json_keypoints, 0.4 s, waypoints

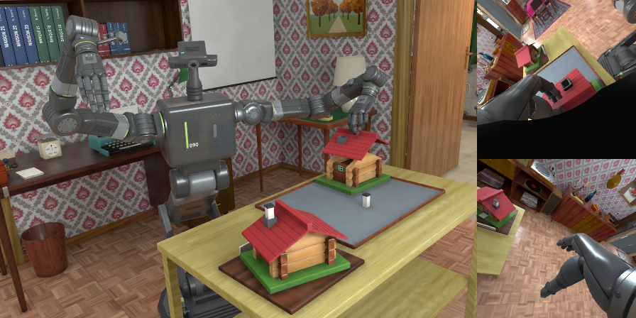R 432 -373 1268, 0 0 -100, 100 0 0, 96, tips 15 -12 123, 21 106 124, 4 106 125, -13 107 122, -28 104 102. L 325 557 1024, 0 0 -100, -36 93 0, 11, tips 16 -33 124, 24 -59 125, 7 -58 126, -11 -42 56, -22 -41 51. Base. Camera 1613 -444 1445, -89 34 -31, 38 92 -7
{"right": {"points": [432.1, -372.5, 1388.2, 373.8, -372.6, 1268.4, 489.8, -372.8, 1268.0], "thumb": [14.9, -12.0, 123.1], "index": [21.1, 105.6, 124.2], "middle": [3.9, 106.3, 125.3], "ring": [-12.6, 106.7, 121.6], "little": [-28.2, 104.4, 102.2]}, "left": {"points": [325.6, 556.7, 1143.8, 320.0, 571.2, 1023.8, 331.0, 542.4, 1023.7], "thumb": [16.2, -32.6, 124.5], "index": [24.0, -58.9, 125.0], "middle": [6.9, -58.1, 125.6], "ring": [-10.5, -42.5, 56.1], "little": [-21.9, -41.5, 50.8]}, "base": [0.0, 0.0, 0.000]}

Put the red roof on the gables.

{"right": {"points": [432.1, -372.8, 1388.1, 373.9, -372.9, 1268.2, 489.9, -373.0, 1268.0]}, "left": {"points": [316.7, 553.7, 1118.0, 314.6, 563.3, 998.0, 319.2, 543.8, 998.0], "thumb": [17.3, -49.9, 118.5], "index": [22.7, -52.0, 122.6], "middle": [6.0, -48.9, 121.3], "ring": [-10.7, -42.7, 55.8], "little": [-21.3, -41.0, 51.6]}, "base": [-0.1, 0.1, 0.000]}
